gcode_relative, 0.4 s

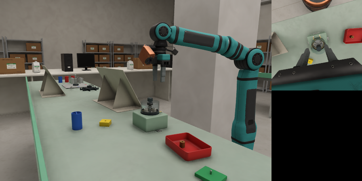R 600 -71 1136, 0 0 -100, -12 99 0, 50. Camera 1079 773 1248, -38 -91 -17, -92 39 0

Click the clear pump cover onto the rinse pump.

M2
